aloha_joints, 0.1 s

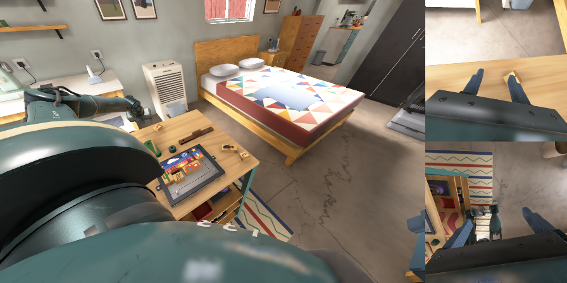R joints 113 58 -94 123 -71 97 -114, 356 -216 319, 0 0 -100, 0 -100 0, 110. L joints 47 86 -78 59 -101 33 45, 365 789 81, 31 47 -83, 84 -54 0, 54. Torso joints 419. Base. Head 39 44. Camera 93 52 571, 56 46 -69, 64 -77 0
[0.816, 1.504, -1.365, 1.033, -1.768, 0.584, 0.778, 0.49, 1.977, 1.006, -1.632, 2.146, -1.234, 1.688, -1.988, 1.00, 0.419, 0.000, 0.000, 0.000, 0.689, 0.766]

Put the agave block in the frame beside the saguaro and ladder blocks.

[0.813, 1.509, -1.367, 1.036, -1.764, 0.578, 0.779, 0.49, 1.981, 1.006, -1.630, 2.154, -1.231, 1.689, -1.980, 1.00, 0.419, -0.005, 0.001, 0.010, 0.689, 0.766]
